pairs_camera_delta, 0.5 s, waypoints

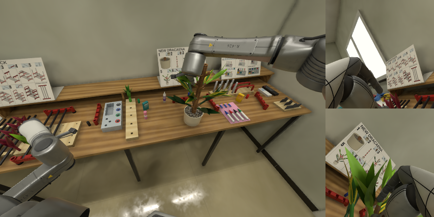R 167 -157 684, 31 47 83, 6 -88 48, 13, tips 15 30 134, 17 72 136, 7 46 78, -11 43 71. L -554 88 564, -55 17 82, 63 73 28, 14, tips 15 -29 134, 17 -72 135, 7 -47 80, -11 -44 71. Base. Camera 713, 0 -73 -69

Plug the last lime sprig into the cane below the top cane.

R: position x=+1 y=-17 z=-39 rotation rx=+0.0 ry=-2.0 rz=+0.6 grip=+1 thumb thumb_x=+0 thumb_y=+0 thumb_z=+0 index index_x=+0 index_y=+0 index_z=+0 middle middle_x=-1 middle_y=+1 middle_z=+2 ring ring_x=+0 ring_y=+0 ring_z=+1 | L: position x=+0 y=+0 z=+0 rotation rx=+0.0 ry=+0.1 rz=-0.1 grip=-1 thumb thumb_x=+0 thumb_y=+0 thumb_z=+0 index index_x=+0 index_y=+0 index_z=+0 middle middle_x=+0 middle_y=+0 middle_z=+0 ring ring_x=+0 ring_y=+1 ring_z=+0 | base forward=+0 left=+0 turn_left=+0.0
